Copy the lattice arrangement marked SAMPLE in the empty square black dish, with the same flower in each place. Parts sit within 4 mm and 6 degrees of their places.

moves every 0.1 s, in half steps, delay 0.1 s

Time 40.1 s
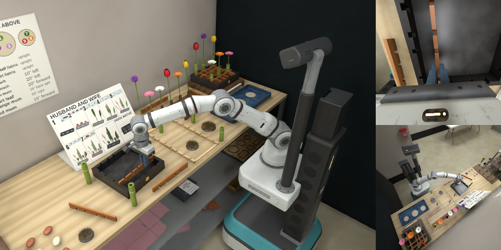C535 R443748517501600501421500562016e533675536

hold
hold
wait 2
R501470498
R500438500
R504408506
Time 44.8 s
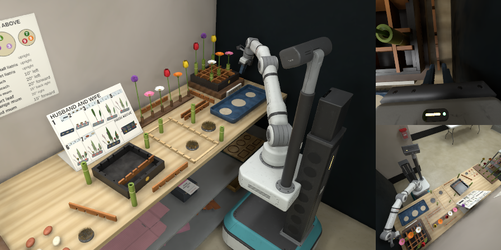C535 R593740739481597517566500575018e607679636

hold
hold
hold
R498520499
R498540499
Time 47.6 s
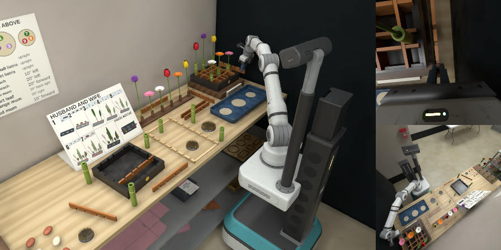C535 R593729731484597518576500566007e607667627

R498446382491548495500
R494458375491552495500
R487470372491556497500
R476472372490556498500
R465474374492556499500
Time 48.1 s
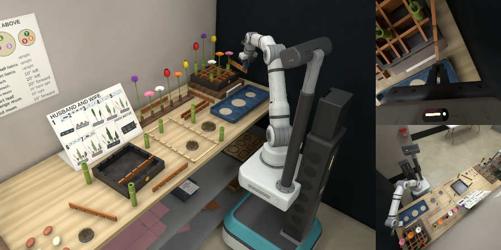C535 R590719699496599517597500525007e605646598

R453478377494556500500
R441484381494556500500
R433488384495556502500
R424492392497556501500
R417492394497554501500
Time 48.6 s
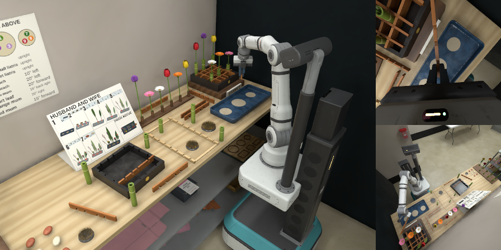C535 R577715672503599514598500480007e603638575

R414494397497552501500
R414496397497552501500
R417496395499550502500
R420498392499546502500
R428500389500542500500
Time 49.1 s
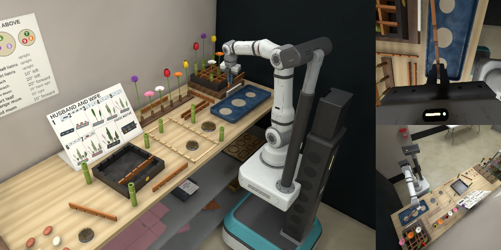C535 R554714642509599511576500435007e604636563

R433500384501540498500
R439502380501536496500
R445502376501532496500
R452504374502528494500
R458506374502524494500
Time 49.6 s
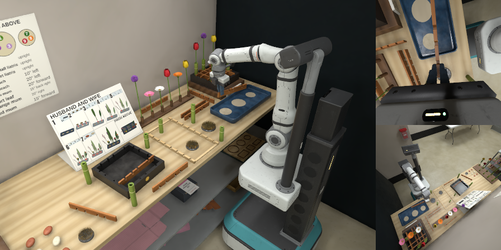C535 R540714612516598511553500415007e607635556

R462506376503520492500
R468506382503518492500
R474504408500514494500
R483502436499508496500
R489502466499504497500
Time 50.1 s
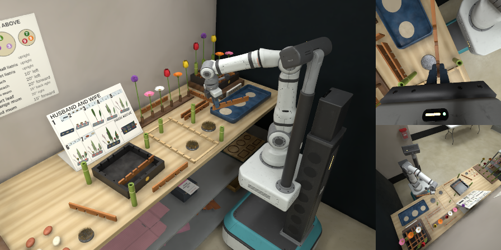C535 R534715587523597511541501409007e607635555

hold
hold
hold
hold
B497500496
B493500488
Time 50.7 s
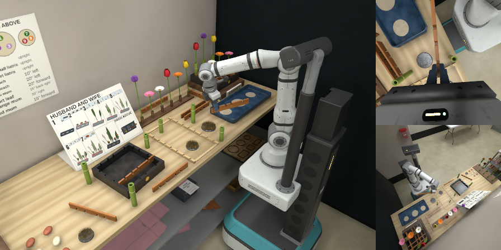C535 R533715585524597510540500408007e606635555

B487500477
B482501464
R502500501 B476501451
B471501439
B466502429
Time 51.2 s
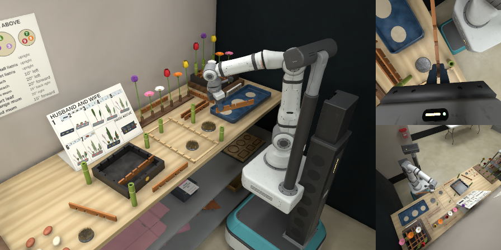C535 R543715584525597508533500405007e614635549

R502498501 B463502418
R501500503500502500500 B459503408
B455504398
R500500500 B452505390
B450506382
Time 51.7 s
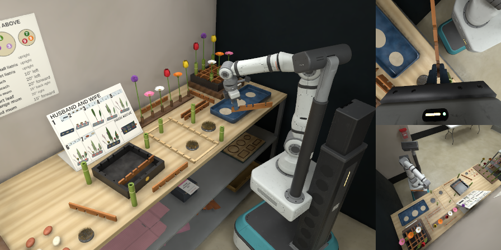C535 R568715584526597503511500401007e629635534

B448507379
B447508374
B447509370
R501500503 B446511372
B447512376
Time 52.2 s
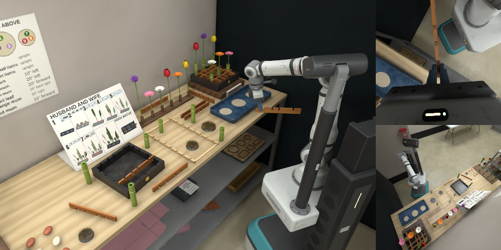C535 R598715580525597495483500401007e644635512

B449511382
B449514392
R492498493 B452513406
B458509419
B458514433
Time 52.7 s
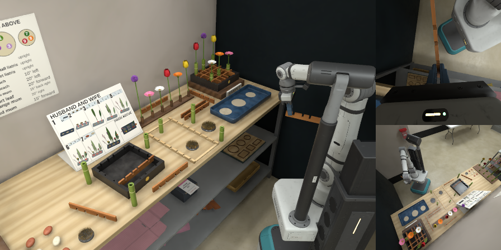C535 R636716566521597486447499415007e652635488

R488498493 B461512442
B466510451
B469512458
B477510468
R505502504 B482511475
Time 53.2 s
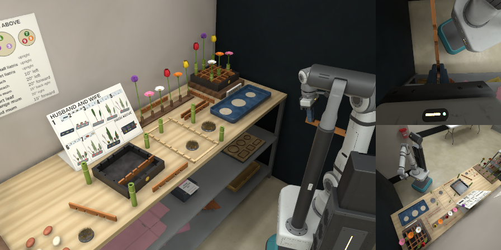C535 R649715550519597483433500426007e652635470

B487511482
R498500499500498500500 B494511492
hold
hold
hold
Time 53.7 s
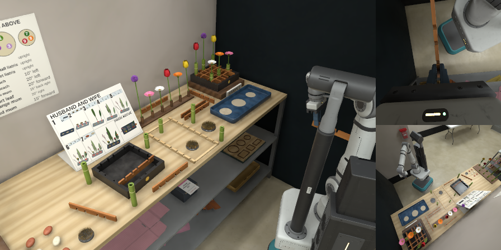C535 R651715545518597482430500428007e652635466

B500500500
B500500504
B502500511
B503500522
B503500533
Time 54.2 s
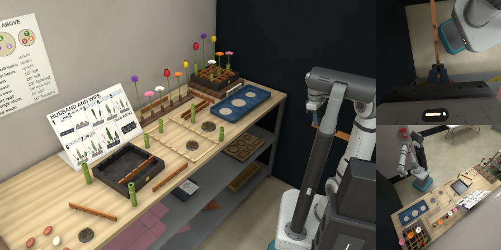C535 R650715545519597482431500427007e651635466

B502500544
R497500501 B502500555
R498500499 B501500566
B501501577
R498500499 B501501589
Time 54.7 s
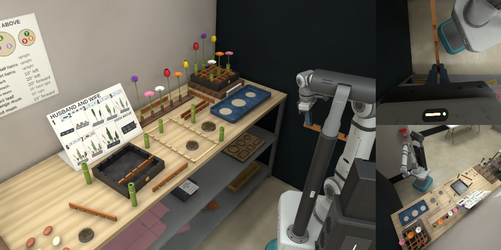C535 R638715545521597485441500420007e649635466

B501501598
R497500501500498500500 B501501606
B501502612
B502503615
B501503619
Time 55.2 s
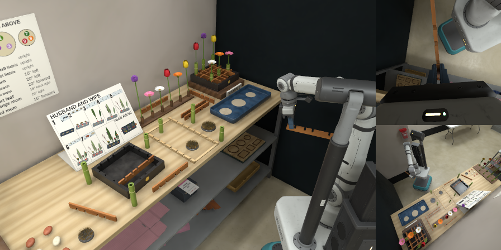C535 R611715538524597491466500406007e644635466

B500503622
B502506624
B501504620
B499503617
B501507611
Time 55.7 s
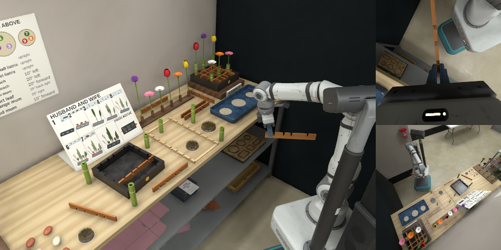C535 R586715522525597500498500400007e639635464

B501506604
B500504598
B502507591
B499505579
B498505575
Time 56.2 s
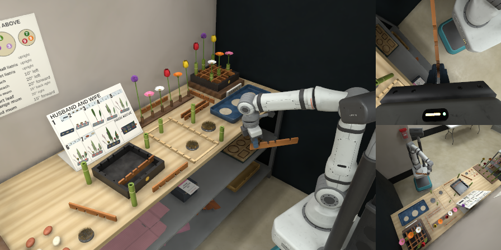C535 R567715504525597506524500403007e634635462

R498500499 B499507567
B497506558
B497507550
R500500500 B498507538
B497507528
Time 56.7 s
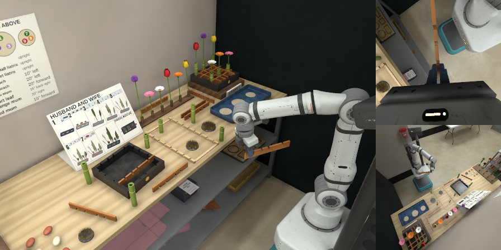C535 R559716492524597510538500407007e632635460

R504498501500502500500
hold
R499500502
hold
hold
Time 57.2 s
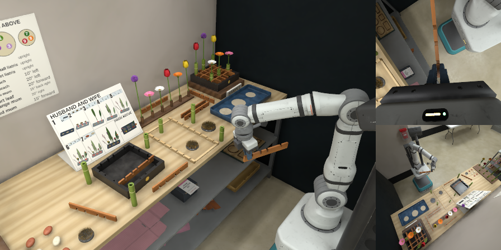C535 R559715490524597510539500408007e632635460

hold
hold
B502500500
B507500500
B514500500
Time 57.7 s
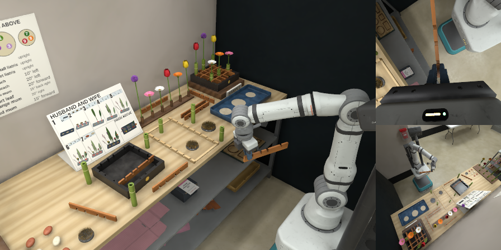C535 R559715490524597510539500408007e631635461

B522500500
B530500497
B537499496
B544499495
B549499496
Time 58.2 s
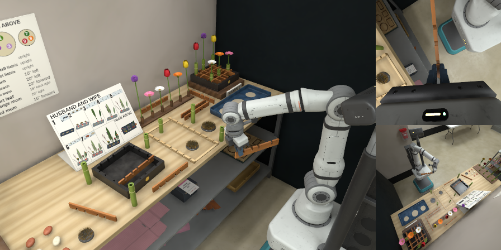C535 R548715499524597510540500409007e619635471

B553498496
B556498497
B559498497
B559498498
B558498498
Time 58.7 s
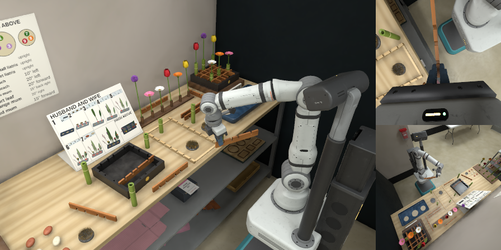C535 R525715520524597510540500409007e598635491

B556498499
B553498499
B549498499
B543498501
B537498502
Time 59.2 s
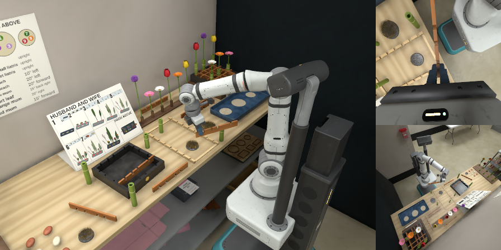C535 R507715537524597510540500408007e579635509

B529498503
B522498504
B513498504
hold
hold
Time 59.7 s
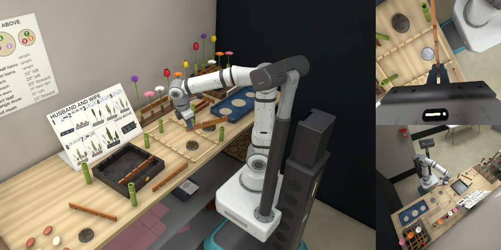C535 R499715545524597510540500408007e572635515

hold
hold
R478504486500496500500 B500500500
R453510470500492500500
R423518455501486498500
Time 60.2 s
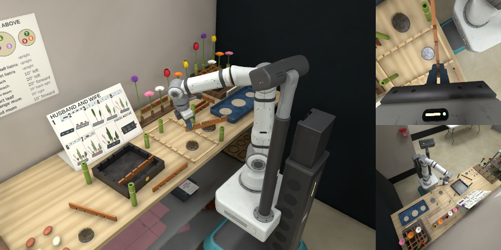C535 R496716543523597511541500409007e568635516

R407520445501484498500
R397522437501482498500
R394524434500482500500
R394524434500482500500
R392522435500482500500
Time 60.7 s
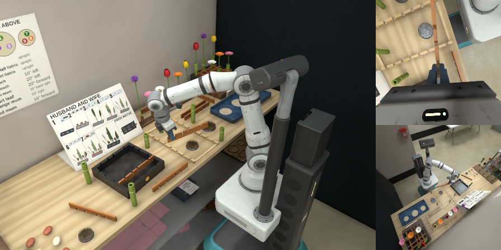C535 R469722527523596516556500417007e545640515

R392522435500482500500
R393524436500482500500
R393524436500480500500
R393524436500480500500
R393524436502482501500
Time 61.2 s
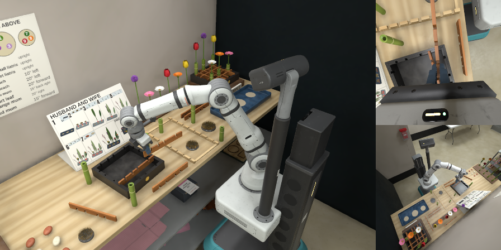C535 R444727512522596519568499426007e520653508

R393524436502482501500
R395524438502482501500
R403526444500482500500
R433534461500488500500
R465540479500494500500
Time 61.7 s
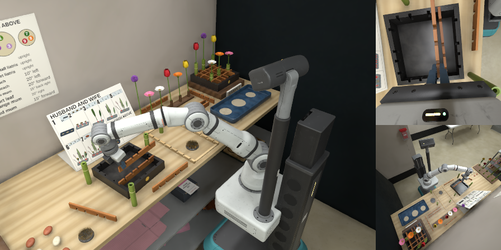C535 R418734496519595523578500438007e498675498

R489526494
hold
R499500502
hold
hold
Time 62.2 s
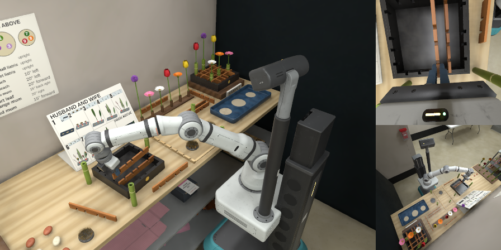C535 R416739495518595524579500439007e496678498

hold
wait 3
R502508501
R503516503501500498500
R499518504503500497500
R495514502
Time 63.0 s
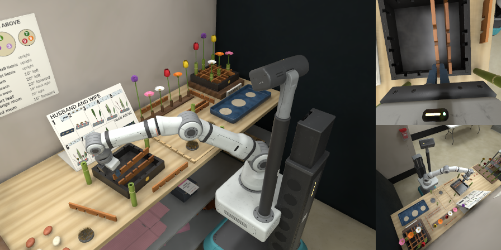C535 R416741495520595524579499439007e496679498

R498510495
R501506492
R498506495
R496508501
R500512500
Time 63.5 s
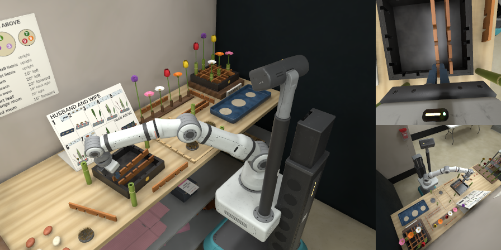C535 R415744495520595525579499439007e495680497

R505512498497500501500
R503510499497500503500
R499508502495500502500
R501510503495500502500
R502510501494500504500
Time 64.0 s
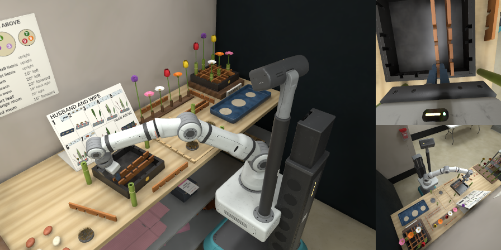C535 R415746495518596522579499438007e496679498

hold
hold
hold
R500504500500500500514
hold
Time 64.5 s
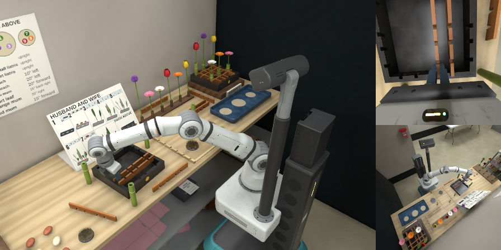C535 R416747495517596521579500438010e497677499

hold
hold
hold
hold
R500472500
R501444503500500500504
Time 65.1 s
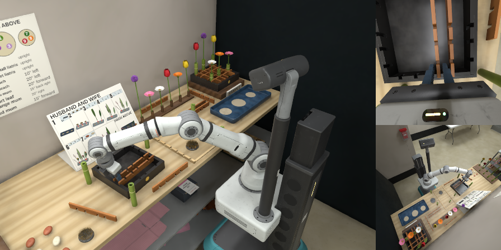C535 R415744495517596521579500438021e497677499

R509426516500496500500
R517430536500492500500
R531446573497484501500
R544466603497478503500
R554476622497476503500
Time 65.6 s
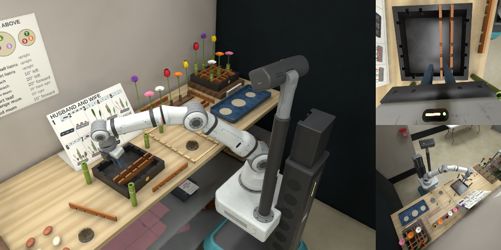C535 R421731509513597521585500447025e506665506

R554476622497474503500
R554476622497474501500
R554476622496474501500
R552476621496474501500
R552476621497474501500
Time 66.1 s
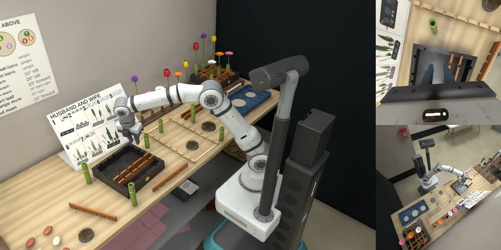C535 R436724543506598519595500470025e522651519

R554476622497474501500
R555476620497474501500
R556478620496474501500
R559482619496474501500
R562488618496474501500
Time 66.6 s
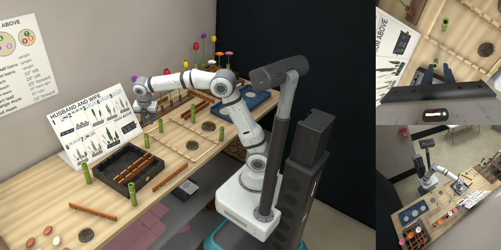C535 R451719574501599515600500493025e535646529

R564488617497474501500
R567492616498472499500
R569496614496472499500
R572498613496474499500
R574500614496474499500
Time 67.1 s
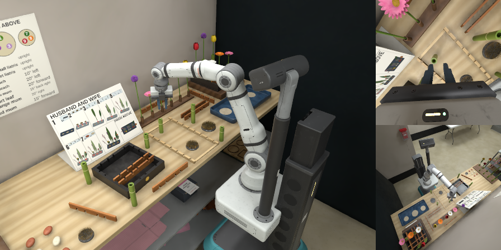C535 R469718603498599511599501517025e542645539

R574502612496474499500
R574504612497474497500
R577504611497474497500
R577504611497474497500
R577504611497474497500
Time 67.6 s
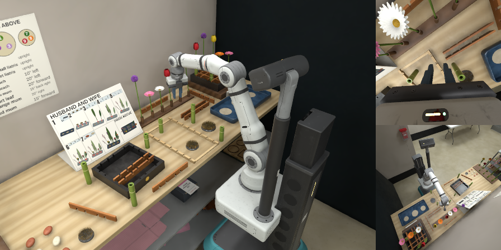C535 R486719629497600507593500537025e545648553

R574504612497474497500
R577506611497474497500
R577510611497474497500
R575514610499474497500
R575518610499474497500
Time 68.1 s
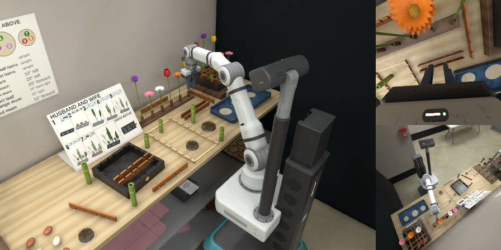C535 R506721658498600503582500558025e548659572

R576530606497474497500
R573544599497476497500
R558564581499482497500
R541576557501488498500
R521568531501492498500
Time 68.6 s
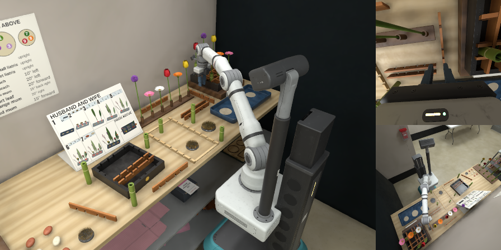C535 R522734680499600500570501572025e551678592

R509550512
R502526501
hold
hold
R498498499
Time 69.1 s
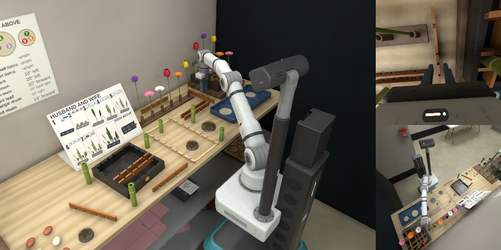C535 R523741682500600500568500573025e551679593

hold
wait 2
R501520498
R501540496
R501552496
R501550498
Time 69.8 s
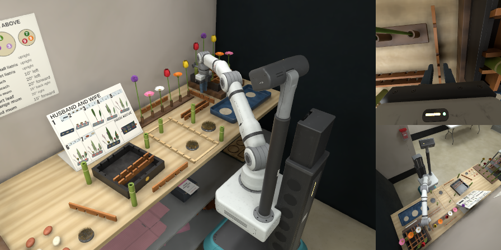C535 R523746681500600500568500573025e551679593

R501544498
R500536500
R500520500
hold
hold
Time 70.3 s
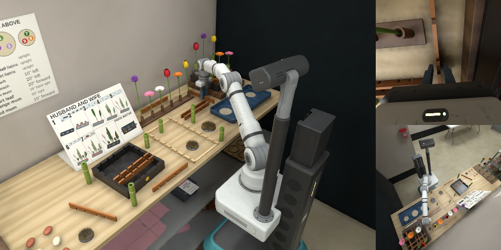C535 R523755681500600500568500573025e551680594

R501500498500500500475
hold
hold
R500498500
hold
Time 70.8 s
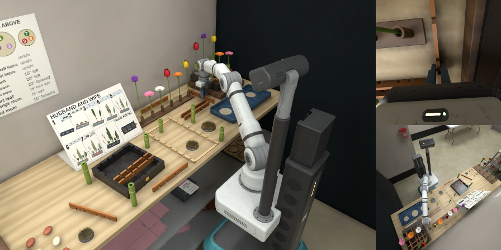C535 R523755681500600500568500573008e551680593

hold
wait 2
R500472500
R501444498
R499422491500504500500
R497418480500508500500
